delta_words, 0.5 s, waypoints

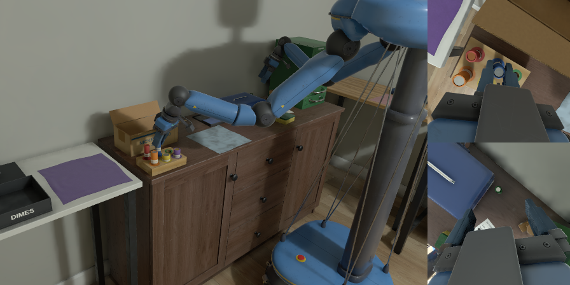R 318 546 2003, -43 90 0, -1 0 100, 94. L -169 621 1249, -35 92 18, 46 0 89, 21. Base. Camera 1511, 3 44 90, 100 -7 0

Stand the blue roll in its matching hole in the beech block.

R right 0 L down 10 tipaway 0 close 21 B500500500
